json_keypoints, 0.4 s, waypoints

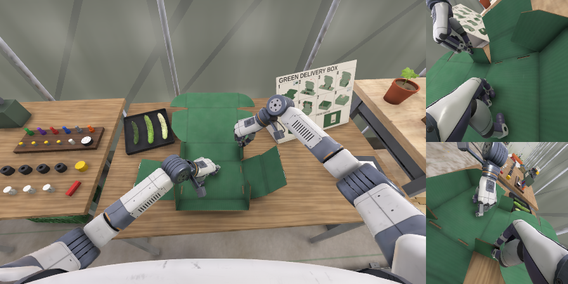R 570 -120 890, 2 0 -100, 0 100 0, 0, tips 13 39 123, 17 50 125, 6 44 65, -9 41 58, -21 41 52. L 459 22 799, 2 -1 -100, -64 77 -3, 25, tips 18 -19 106, 16 -75 107, 6 -44 74, -10 -40 66, -22 -39 60. Base. Head 0 53. Camera 120 0 1491, 61 0 -79, 0 -100 0
{"right": {"points": [567.8, -119.5, 1009.6, 569.6, -129.8, 889.7, 569.6, -109.8, 889.6], "thumb": [13.2, 38.9, 123.4], "index": [16.8, 50.3, 125.3], "middle": [6.4, 44.0, 65.2], "ring": [-9.5, 40.7, 57.7], "little": [-21.4, 40.7, 52.3]}, "left": {"points": [456.4, 23.6, 918.5, 444.6, 39.1, 798.0, 473.5, 4.6, 799.1], "thumb": [17.8, -19.3, 106.0], "index": [16.5, -74.6, 107.3], "middle": [6.0, -43.9, 74.3], "ring": [-9.7, -40.1, 66.4], "little": [-21.5, -39.0, 59.7]}, "base": [0.0, 0.0, 0.000], "head": [-0.001, 0.918]}

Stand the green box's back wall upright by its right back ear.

{"right": {"points": [524.1, -119.6, 1007.7, 524.6, -129.7, 887.8, 524.5, -109.6, 887.7], "thumb": [21.4, 68.9, 108.4], "index": [23.7, 18.9, 106.6], "middle": [6.4, 45.1, 62.9], "ring": [-10.1, 43.0, 55.8], "little": [-21.6, 42.1, 50.4]}, "left": {"points": [455.4, 26.6, 897.5, 445.2, 39.0, 776.8, 471.5, 7.4, 778.3], "thumb": [19.6, -22.8, 109.2], "index": [16.4, -75.1, 107.5], "middle": [6.0, -43.9, 73.9], "ring": [-9.8, -40.4, 66.3], "little": [-20.5, -39.0, 59.7]}, "base": [0.0, -0.1, 0.000]}
